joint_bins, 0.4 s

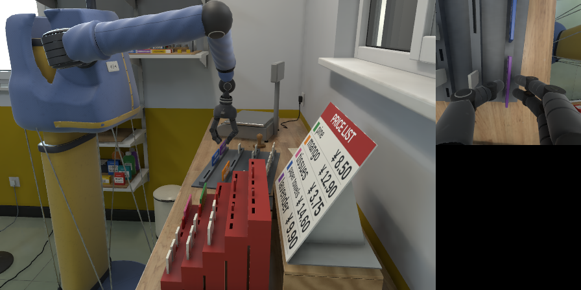R joints 102 -2 -113 105 -63 9 15, 565 206 85, -7 0 -100, -100 -2 7, 18, tips 0 -20 177, 15 20 178, -15 19 178. Torso joints 832. Base. Camera 950 -1421 586, -23 92 -30, 97 24 -1

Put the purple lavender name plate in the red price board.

125 127 126 126 129 125 127 8 128 133 128 128 124 128 128 123 128 128 128 128 128
